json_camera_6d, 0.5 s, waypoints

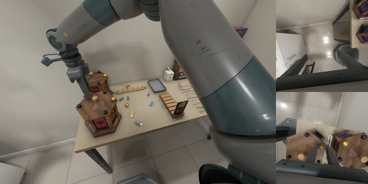R -261 7 516, 0 74 67, -31 -64 70, 34. L -624 64 271, 0 74 67, 96 -18 21, 128. Base. Head -16 42. Camera 527, 0 -74 -67
{"right": {"position": [-0.261, 0.007, 0.516], "rotation": [-0.950, 0.210, -0.230, -0.312, -0.637, 0.705], "gripper": 0.034}, "left": {"position": [-0.624, 0.064, 0.271], "rotation": [-0.276, -0.644, 0.714, 0.961, -0.184, 0.206], "gripper": 0.128}, "base": [0.000, 0.000, 0.000], "head": [-0.279, 0.733]}

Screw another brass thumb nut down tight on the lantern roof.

{"right": {"position": [-0.260, 0.008, 0.516], "rotation": [-0.610, 0.529, -0.590, -0.792, -0.413, 0.449], "gripper": 0.034}, "left": {"position": [-0.624, 0.064, 0.270], "rotation": [-0.276, -0.645, 0.713, 0.961, -0.183, 0.206], "gripper": 0.128}, "base": [0.000, 0.000, 0.000], "head": [-0.278, 0.733]}
